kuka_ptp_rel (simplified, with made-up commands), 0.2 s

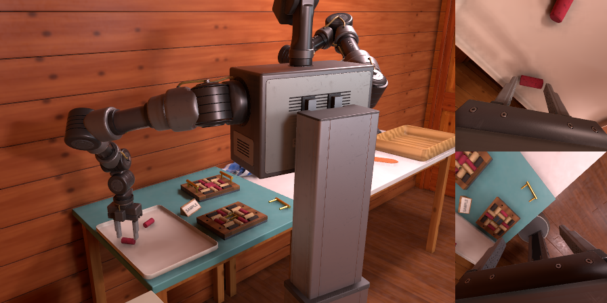R joints 120 26 -113 137 -65 12 -146, 380 -180 352, 0 0 -100, -27 -96 0, 110. L joints 74 54 -118 90 -49 -9 -93, 438 444 39, 0 0 -100, -62 -79 1, 55. Torso joints 916. Base. Camera -851 641 766, 86 -40 -32, -43 -90 -1

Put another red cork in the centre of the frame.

R: PTP_REL {A1 -0.03, A2 0.01, A3 -0.02, A4 -0.07, A5 -0.01, A6 0.01, A7 -0.08}
L: PTP_REL {A1 -0.34, A2 -0.22, A3 -0.02, A4 -0.42, A5 0.32, A6 -0.03, A7 -0.26}
L: GRIP(14.8)
